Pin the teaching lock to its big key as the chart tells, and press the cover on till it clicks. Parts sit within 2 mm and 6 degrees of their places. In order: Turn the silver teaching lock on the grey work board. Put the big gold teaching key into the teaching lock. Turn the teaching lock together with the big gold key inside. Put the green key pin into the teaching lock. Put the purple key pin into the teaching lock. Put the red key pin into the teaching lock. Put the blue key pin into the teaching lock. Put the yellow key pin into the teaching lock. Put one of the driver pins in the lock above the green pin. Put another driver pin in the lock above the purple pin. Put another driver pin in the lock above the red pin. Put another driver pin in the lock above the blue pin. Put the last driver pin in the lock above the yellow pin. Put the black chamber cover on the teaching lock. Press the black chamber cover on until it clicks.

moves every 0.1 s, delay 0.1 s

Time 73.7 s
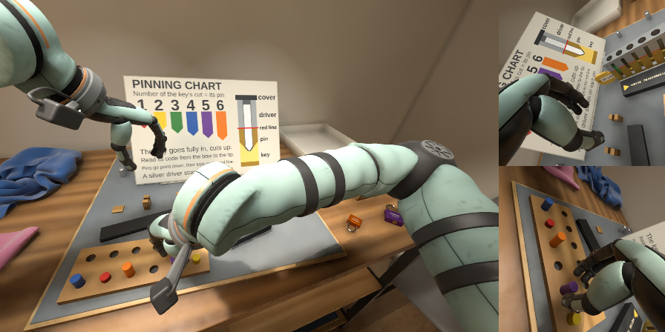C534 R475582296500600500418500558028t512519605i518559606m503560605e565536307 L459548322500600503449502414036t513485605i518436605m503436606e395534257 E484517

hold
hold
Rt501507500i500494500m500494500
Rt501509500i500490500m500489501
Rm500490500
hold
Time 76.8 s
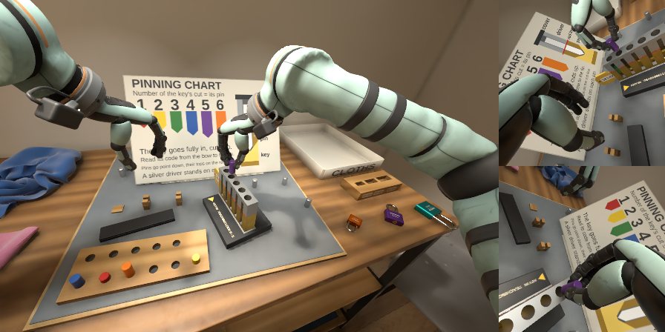C535 R496556334499600500418499557007t513528604i518548605m504548606e584532302 L459548322500600503449502414036t513485605i518436605m503436606e395534257 E484517

hold
hold
R499500498503500499500
R499501498505500499500
R499502498504500500500
R500504498
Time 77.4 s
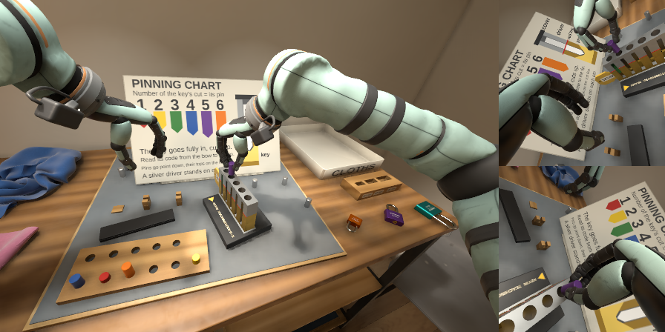C534 R496556334500600504418497557007t513528604i518548605m504548606e584533302 L459548322500600503449502414036t513485605i518436605m503436606e395534257 E484517

R501507499
R501509499
R500507499
R500503499
R500501499
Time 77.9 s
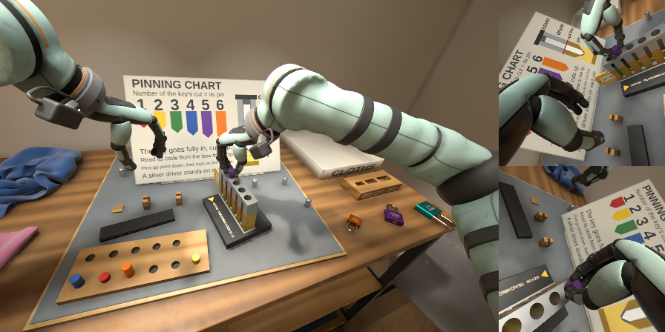C535 R496561334500600505418497557007t513528604i518548605m504548606e585535302 L459548322500600503449502414036t513485605i518436605m503436606e395534257 E484517

hold
hold
hold
Rt498496500i500506500m500504500
Rt498494500i500509500m500506500
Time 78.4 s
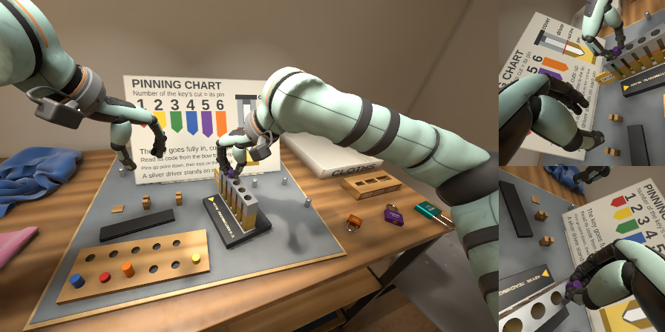C534 R496561334500600505418497557009t513527604i518549605m504549606e585535302 L459548322500600503449502414036t513485605i518436605m503436606e395534257 E484517

Rt498493500i500509500m500507500
Rt500498500i500502500m500502500
Rt500502500i500497500m500499500
Ri500496500m500497500
Ri500497500
